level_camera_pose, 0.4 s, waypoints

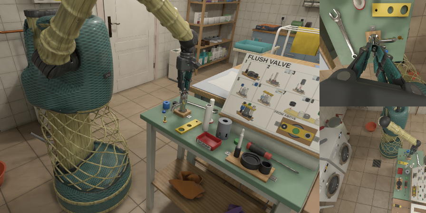R 137 426 1001, 0 100 0, -92 0 -40, 17. Camera 587, 2 48 88, 100 -3 0
R534607500500600500408500460017

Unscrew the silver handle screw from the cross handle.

R537606500500600500411500546017
